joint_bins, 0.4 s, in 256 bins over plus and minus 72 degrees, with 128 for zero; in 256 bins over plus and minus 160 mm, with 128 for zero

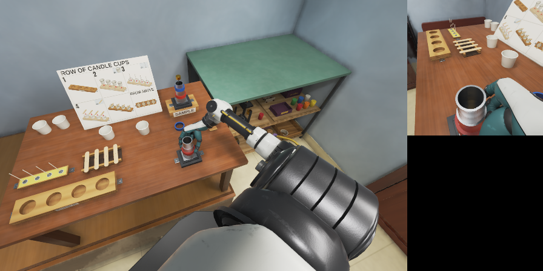R joints 3 43 89 88 -72 -19, 402 -318 74, -25 53 -81, 91 41 -1, 34, tips 15 13 124, 15 81 125, 6 45 63, -10 42 56, -22 41 51. Torso joints 445. Base. Head -45 52. Camera 45 -59 721, 44 -43 -79, -70 -71 0

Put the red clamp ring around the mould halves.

128 127 126 127 128 127 50 128 128 128 128 128 128 128 128 128 128 128 128 128 128 128 128 128 128 128 128 128
